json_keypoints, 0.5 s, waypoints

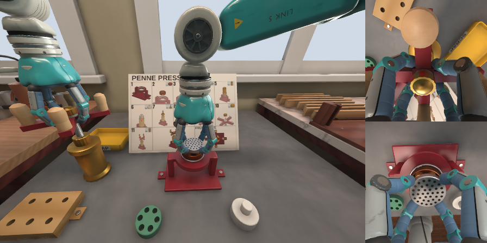R 406 -25 118, 1 -1 -100, -70 -72 0, 43, tips 0 -29 121, 32 0 122, 0 27 121, -25 0 122. L 423 257 181, 0 -1 -100, 22 97 -1, 29, tips 0 19 122, 23 0 122, 0 -23 122, -19 0 121. Base. Head 0 28. Camera 168 0 307, 88 0 -47, 0 -100 0
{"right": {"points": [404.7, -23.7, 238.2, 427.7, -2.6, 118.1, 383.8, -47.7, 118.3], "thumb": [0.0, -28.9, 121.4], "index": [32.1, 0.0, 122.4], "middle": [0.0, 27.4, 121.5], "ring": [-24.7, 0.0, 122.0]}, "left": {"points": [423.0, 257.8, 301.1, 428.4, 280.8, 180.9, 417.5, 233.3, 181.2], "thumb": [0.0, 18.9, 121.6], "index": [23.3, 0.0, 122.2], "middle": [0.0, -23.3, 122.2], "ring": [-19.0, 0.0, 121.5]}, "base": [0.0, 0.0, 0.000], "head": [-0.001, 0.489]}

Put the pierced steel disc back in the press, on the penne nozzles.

{"right": {"points": [404.7, -23.6, 238.8, 430.5, 0.3, 118.7, 380.8, -50.6, 119.0], "thumb": [0.0, -34.3, 121.9], "index": [36.2, 0.0, 123.0], "middle": [0.0, 31.4, 122.4], "ring": [-28.8, 0.0, 122.9]}, "left": {"points": [423.0, 257.7, 303.5, 426.6, 273.3, 183.4, 419.0, 240.3, 183.6], "thumb": [2.0, -8.1, 103.6], "index": [-23.7, -5.0, 72.2], "middle": [5.0, 23.7, 71.2], "ring": [18.0, -8.0, 91.5]}}
